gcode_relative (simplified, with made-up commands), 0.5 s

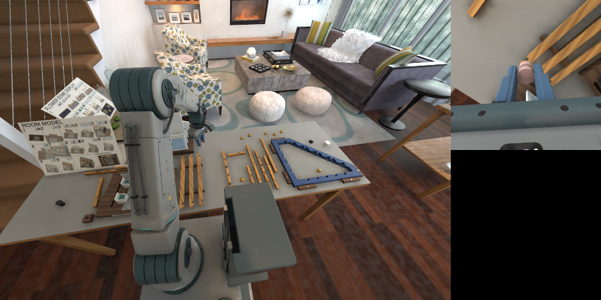R -24 -509 156, 0 0 -100, 60 80 0, 22. Base. Head -97 49. Camera -87 72 741, -8 -66 -75, -99 12 0

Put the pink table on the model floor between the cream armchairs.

G91 G1 X0.0 Y0.0 Z0.0 A0.0 B0.0 C0.0 S0.0
M100 (base) 158.1 0.1 0.1
